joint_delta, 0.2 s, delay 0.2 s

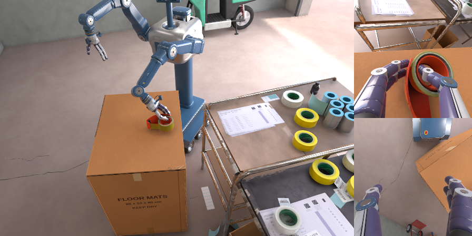R joints 159 7 76 -7 -81 -92, 558 -279 1082, 0 0 -100, 0 100 0, 126, tips 0 -75 146, 12 74 147, -12 74 147. L joints 115 -8 53 -40 -82 -134, 649 314 862, -15 71 -69, 92 36 16, 17, tips 0 17 145, 12 -14 147, -12 -20 146. Torso joints 590. Camera 1554 967 1915, -61 -39 -69, -51 86 -4

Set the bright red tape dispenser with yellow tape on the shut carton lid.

L457488455503493506485t500477489i500519492m500518494
